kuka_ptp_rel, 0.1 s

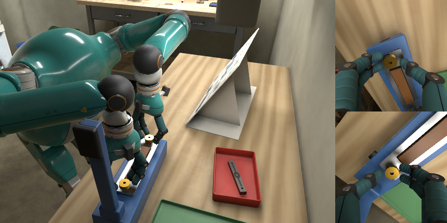R joints 129 81 -81 98 107 -96 -21, 529 -273 95, 0 0 -100, 38 92 0, 31, tips 0 -25 145, 12 23 146, -12 23 147. L joints 145 28 -88 77 -65 87 69, 480 -98 94, 0 1 -100, 99 -15 0, 31, tips 0 25 146, 12 -23 147, -12 -23 147. Torso joints 325. Base. Camera 850 -608 588, -44 71 -55, 85 53 2

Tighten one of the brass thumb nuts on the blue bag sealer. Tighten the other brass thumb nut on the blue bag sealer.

R: PTP_REL {A1 -0.93, A2 -0.06, A3 1.09, A4 -0.09, A5 -0.34, A6 -0.39, A7 -12.17}
R: GRIP(30.9)
L: PTP_REL {A1 1.41, A2 -0.02, A3 -2.33, A4 0.08, A5 1.97, A6 -1.51, A7 11.40}
L: GRIP(30.4)
